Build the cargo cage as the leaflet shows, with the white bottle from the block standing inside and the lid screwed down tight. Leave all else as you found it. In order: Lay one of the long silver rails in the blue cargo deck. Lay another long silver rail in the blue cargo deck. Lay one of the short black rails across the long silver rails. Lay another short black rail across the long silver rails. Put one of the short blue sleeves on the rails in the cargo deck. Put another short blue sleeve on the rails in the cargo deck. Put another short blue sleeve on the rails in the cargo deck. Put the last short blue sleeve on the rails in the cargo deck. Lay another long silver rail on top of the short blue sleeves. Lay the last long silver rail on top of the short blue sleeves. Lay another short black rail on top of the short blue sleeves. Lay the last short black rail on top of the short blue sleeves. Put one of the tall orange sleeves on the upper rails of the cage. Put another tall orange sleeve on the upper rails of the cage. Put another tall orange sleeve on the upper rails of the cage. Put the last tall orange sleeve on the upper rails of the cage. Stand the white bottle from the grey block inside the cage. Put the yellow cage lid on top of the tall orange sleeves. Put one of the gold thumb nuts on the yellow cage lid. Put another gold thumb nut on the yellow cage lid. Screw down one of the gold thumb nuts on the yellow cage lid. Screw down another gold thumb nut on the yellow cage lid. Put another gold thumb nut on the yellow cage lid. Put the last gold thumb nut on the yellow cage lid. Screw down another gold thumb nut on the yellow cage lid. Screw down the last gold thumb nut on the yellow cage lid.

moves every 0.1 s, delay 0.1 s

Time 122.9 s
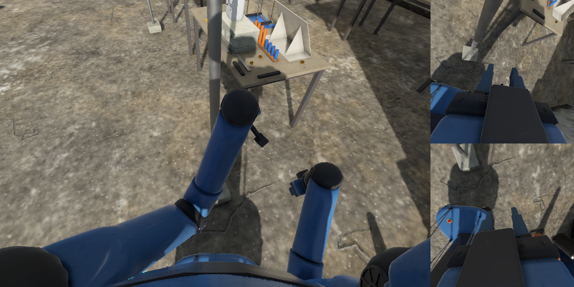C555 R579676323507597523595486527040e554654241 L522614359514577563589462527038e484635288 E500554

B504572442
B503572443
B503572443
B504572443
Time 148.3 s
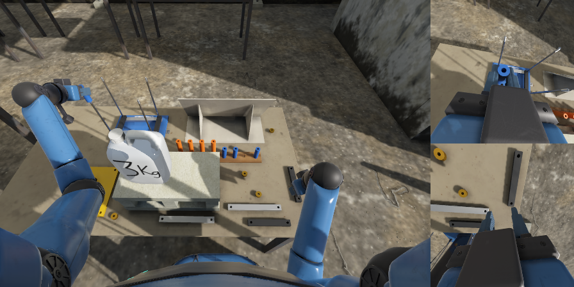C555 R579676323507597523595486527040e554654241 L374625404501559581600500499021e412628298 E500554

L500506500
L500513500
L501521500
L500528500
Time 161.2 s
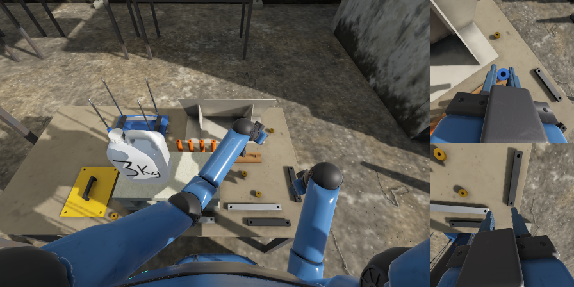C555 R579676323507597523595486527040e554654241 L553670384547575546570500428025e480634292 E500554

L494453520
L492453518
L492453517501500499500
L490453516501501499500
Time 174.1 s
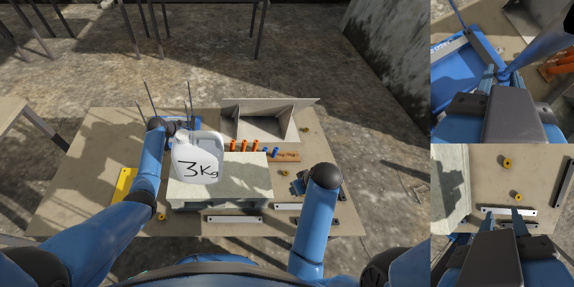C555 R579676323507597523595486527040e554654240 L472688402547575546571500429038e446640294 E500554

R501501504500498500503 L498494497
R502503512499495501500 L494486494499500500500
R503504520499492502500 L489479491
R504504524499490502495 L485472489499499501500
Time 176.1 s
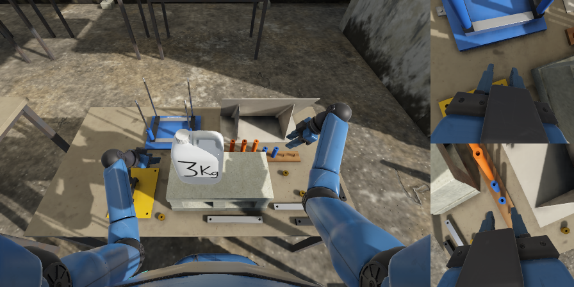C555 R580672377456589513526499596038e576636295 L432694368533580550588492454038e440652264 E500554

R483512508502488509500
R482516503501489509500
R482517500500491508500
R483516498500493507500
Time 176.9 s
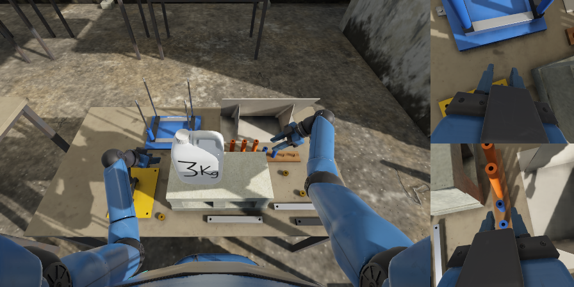C555 R567684379435576501501500600038e577629304 L432694368533580550588492454038e440652264 E500554

R498502499500499501500
hold
hold
hold
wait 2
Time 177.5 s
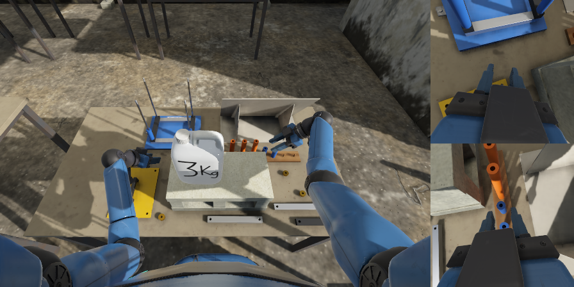C555 R566685379434575500500500600038e577628305 L432694368533580550588492454038e440652264 E500554

R496505499
R491510499499500499500
R487515499
R486518499
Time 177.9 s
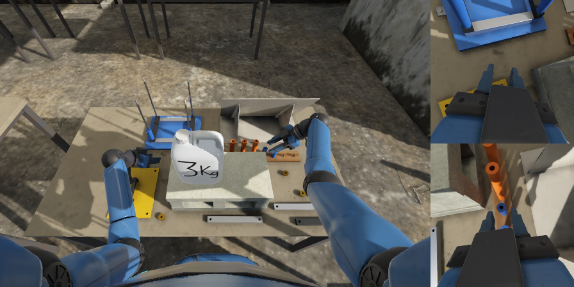C555 R563688379434575499500500600038e576628305 L432694369533580550588492454038e440652264 E500554

R487517499
R490514500
R493510500
R496506500
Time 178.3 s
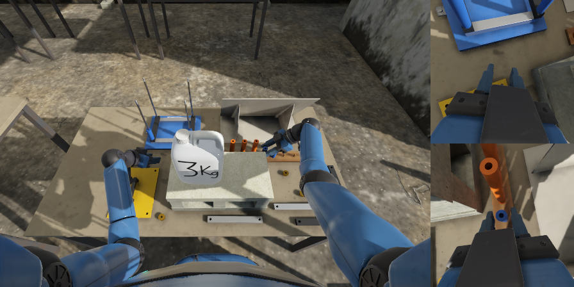C555 R558695378434575499500501600038e574629305 L432694368533580550588492454038e440652264 E500554

R498502500
hold
R500500500500500500462
hold
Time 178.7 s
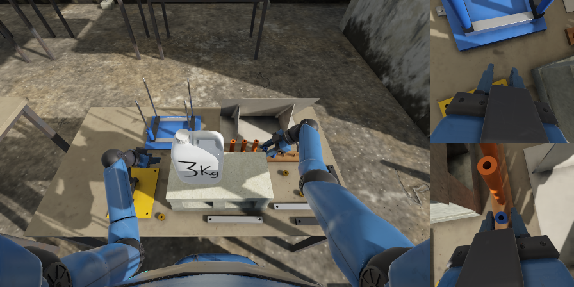C555 R557696378434575499500501600038e574628305 L432694368533580550588492454038e440652264 E500554

R500499500
hold
hold
hold
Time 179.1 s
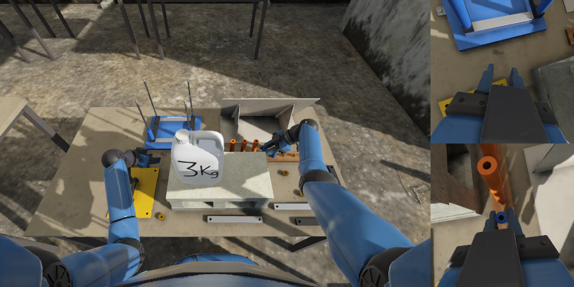C555 R557696378434575499500501600025e574628306 L432694368533580550588492454038e440652264 E500554

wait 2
R500490500 L499492502501500501500
R500479500 L498484505504500502500
R500470499501501500500 L497477507506500502500
R501463500 L497473508507500502500
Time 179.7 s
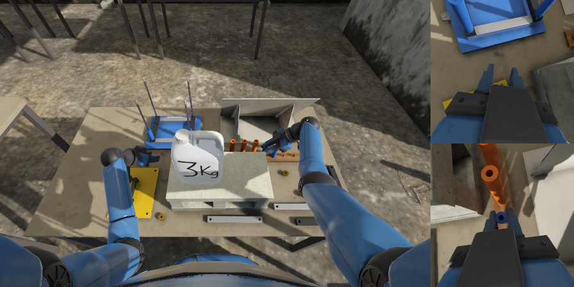C555 R558692378435576500500500600025e573630304 L431690370532579553589495454038e440652264 E500554

R504457502499501499500 L496470509508500503500
R508454505497501496500 L497471508508500503500
R512454506496503494500 L498475506506500502500
R513455508497506493500 L499481504505500502500
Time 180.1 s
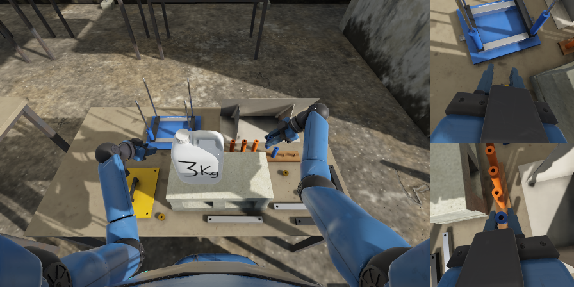C555 R560674380437578500502501600025e573631303 L430678373529574561589503454038e440652264 E500554

R507455511499510493500 L499489502
R497456514501513494500
R488459517501514494500
R482461520501515493500
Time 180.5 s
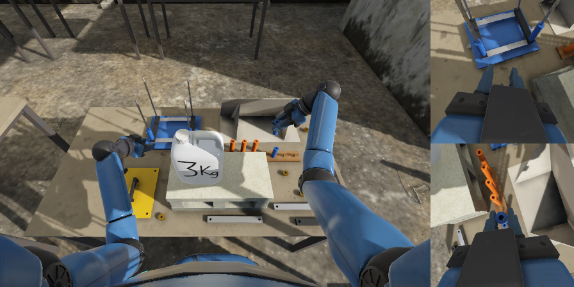C555 R562654384446584507517502599025e573628306 L429673374528571564588507454038e440652264 E500554

R484462522503515492500
R488462523504515493500
R490463525506514495500
R490464528509514496500
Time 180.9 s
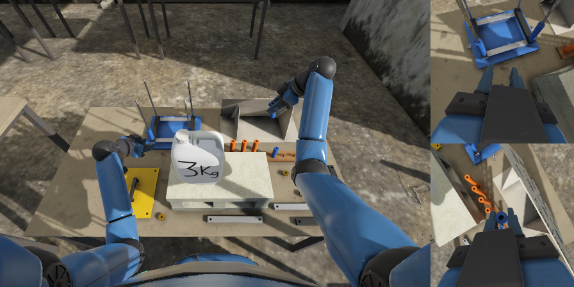C555 R556637394459589521539496592025e568623312 L429673374528571564589507454038e440652264 E500554

R488467531510514498500
R486471533511513500500
R485475533511511501500
R486479530510509502500
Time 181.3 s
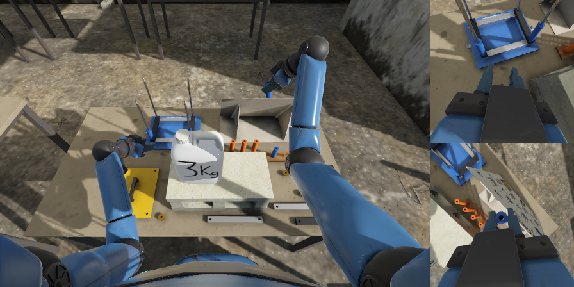C555 R550622407469585541557482580025e562617318 L429673374528571564589507454038e440652264 E500554

R489483524509507502500
R491487518507505502500
R495492509504503501500
hold
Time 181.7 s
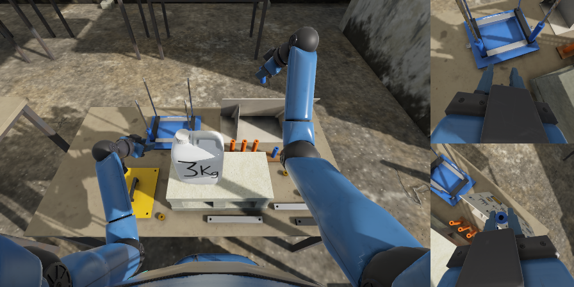C555 R545615418472578555566474571025e559614320 L429673374528571564589507454038e440652264 E500554

R500500500
hold
B500500501
B502495508
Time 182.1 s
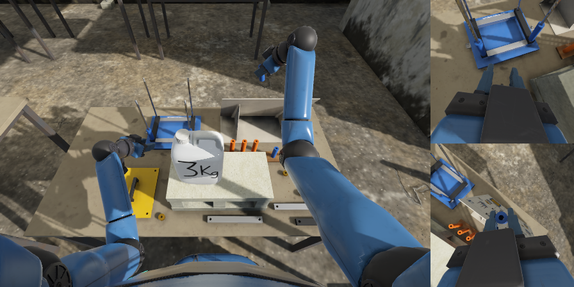C555 R545614419472578556567473570025e558614320 L429673374528571564589507454038e440652264 E500554

B506486522
B511476538
B515468550
B519462560
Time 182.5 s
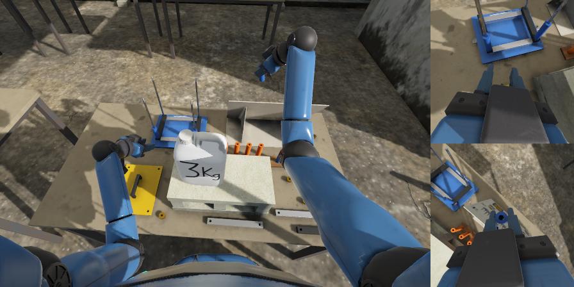C555 R545613419472578557566473570025e559614319 L430673375528571564589507454038e440652265 E500554

B521458567
B522457569
B521458568
B519461563
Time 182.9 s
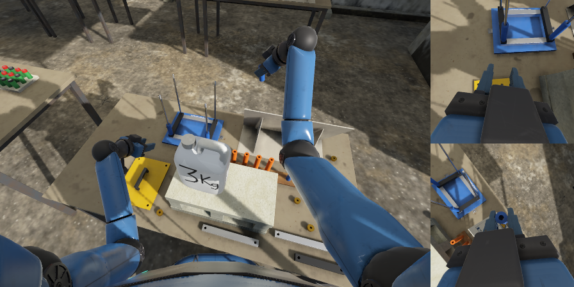C555 R545614419472578556567473570025e558614318 L429673374528571564588507454038e438652265 E500554

B516466554
B512474542
B508483528
B503493513
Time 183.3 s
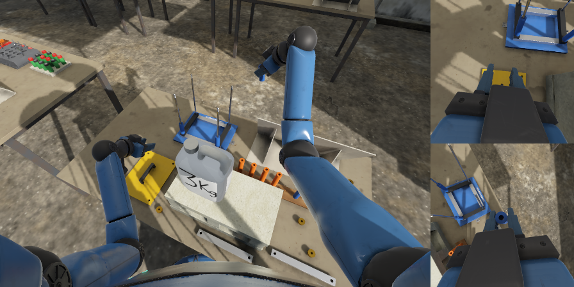C555 R545614419472578556567473570025e557614319 L429673374528572564588507454038e439652264 E500554

hold
hold
hold
hold
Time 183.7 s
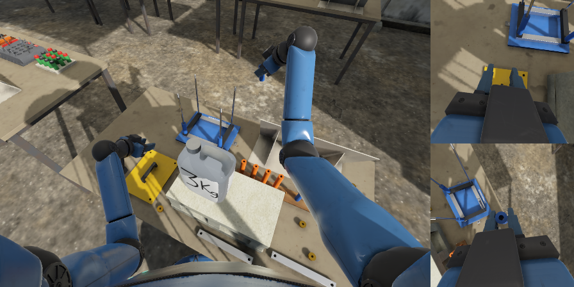C555 R545614419472578557566473570025e559614321 L430673374528571564589507454038e441652265 E500554

hold
hold
hold
hold
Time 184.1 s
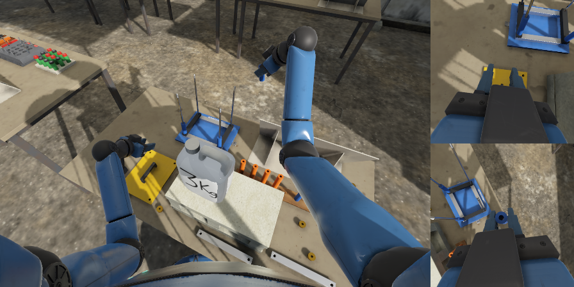C555 R545614419472578556567473570025e558614320 L429673374528571564588507454038e440652264 E500554

R496500500499503501500
R493503502499507502500
R491504503498510503500
R489504503498511504500
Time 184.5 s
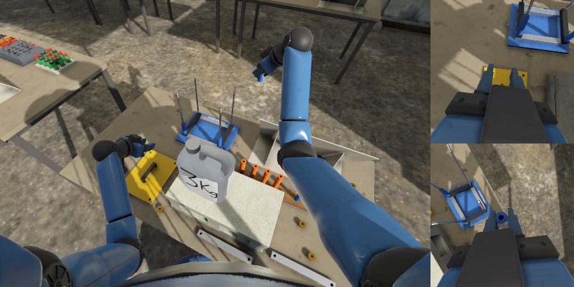C555 R543615420474578557572476565025e557614320 L429673374528571564589507454038e440652264 E500554

R486504503498513504500
R484505503498514505500
R483505504498516506500
R482505504499517506500
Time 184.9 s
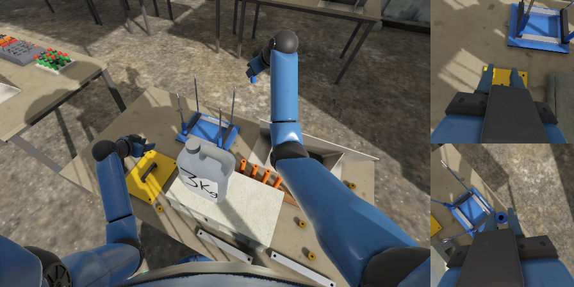C555 R537617421481578559585483550025e552615320 L429673374528571564589507454038e440652264 E500554

R482504503500516506500
R483504502500515506500
R484503501500514505500
R485502501501513505500
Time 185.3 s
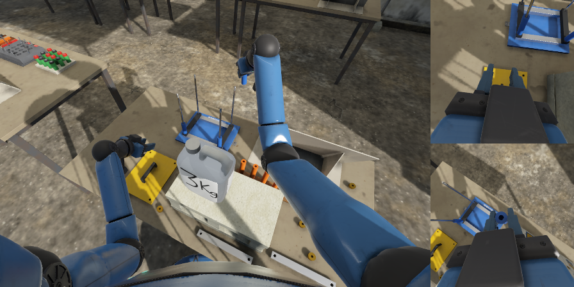C555 R529619423488577562596492528025e546615319 L429673374528571564589507454038e440652264 E500554

R488501501501511505500
R490501500501508504500
R492501500501506503500
R494501500501505502500
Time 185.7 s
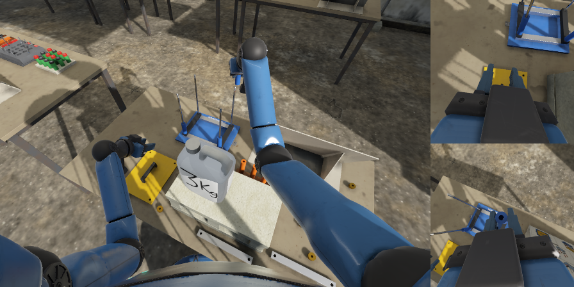C555 R524620423493576565599498513025e541616318 L429673374528571564589507454038e440652264 E500554

R496500500500504501500
R498500500500502501500
hold
hold
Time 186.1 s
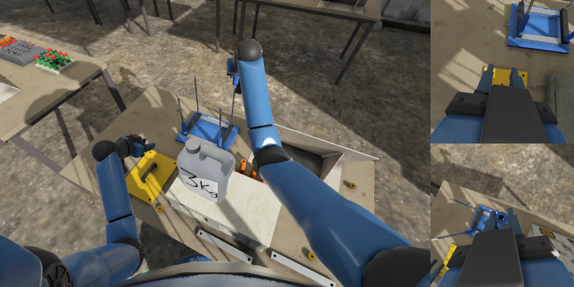C555 R522620423495575565600500508025e540616317 L429673374528571564589507454038e440652264 E500554

hold
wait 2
R500502499
R500505499500501499500
R500504500
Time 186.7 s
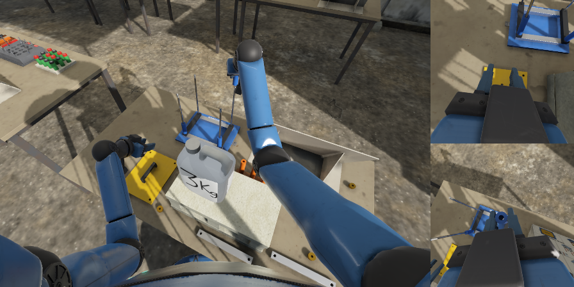C555 R522621423495575565600500508025e540616317 L429673374528571564589507454038e440652264 E500554

R500502500499500500500
R500501500
R500501500
R500502500
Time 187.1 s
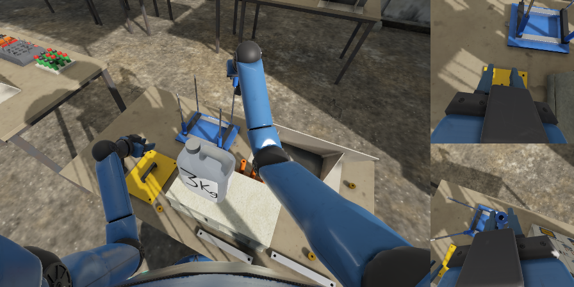C555 R522622423495576565600500507025e540616317 L429673374528571564589507454038e440652264 E500554

R500503499
R500504499
R500504500
R500504500
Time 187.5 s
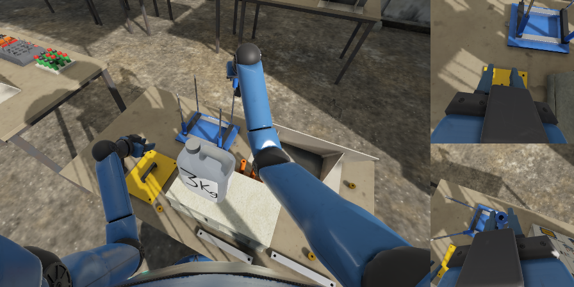C555 R522624423495576565600500507025e540617317 L429673374528571564589507454038e440652264 E500554

R500504500
hold
hold
hold
R500506499
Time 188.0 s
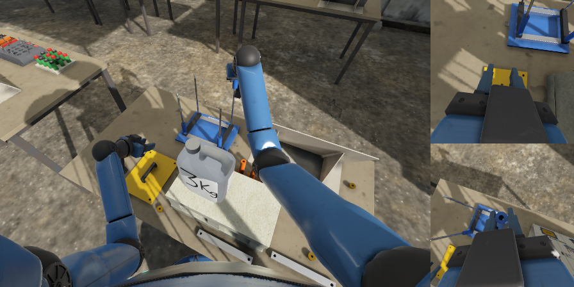C555 R522625423495576565600500507025e540618316 L429673374528571564589507454038e440652264 E500554

R500513499
R500521500
R500527500
R500535500
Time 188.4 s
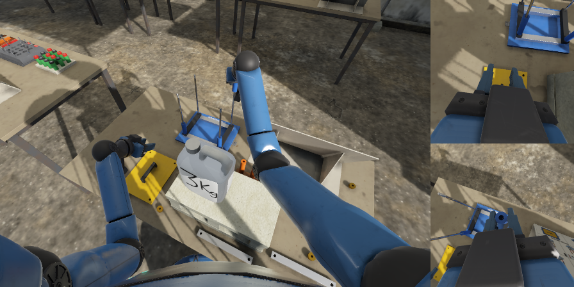C555 R522631423495576565600500507025e540620315 L429673374528571564589507454038e440652264 E500554

R500541499
R500543499
R500543500
R500543500
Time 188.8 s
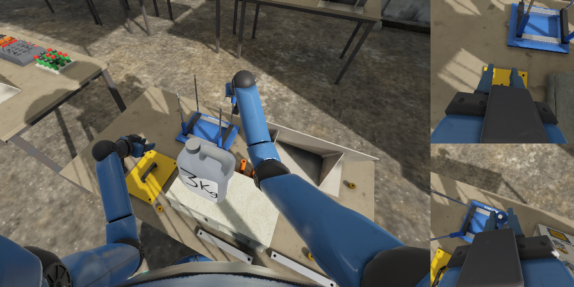C555 R522646423495576565600500507025e541625310 L429673374528571564589507454038e440652264 E500554

R501543499
R500543499
R500543499
R500539500
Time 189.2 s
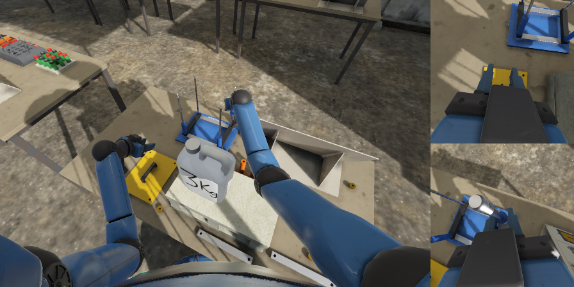C555 R522668423495576565600500507025e542628307 L429673374528571564589507454038e440652264 E500554

R500534500
R500528500
R500522499
R500514499
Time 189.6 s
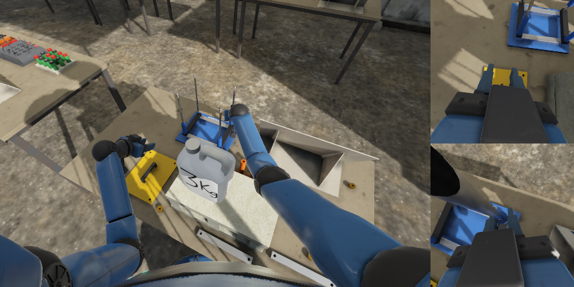C555 R522683423495576565600500507025e542627308 L429673374528571564589507454038e440652264 E500554

R500507499
R500503500
R500500500
hold
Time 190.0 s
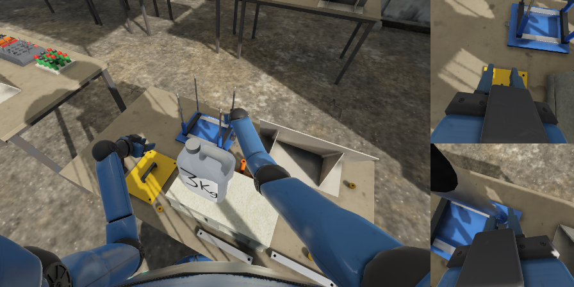C555 R522688423495576565600500507025e541626309 L429673374528571564589507454038e440652264 E500554

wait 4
R501501500
hold
hold
hold
R500501500500500500515
R500501500500500500513
hold
hold
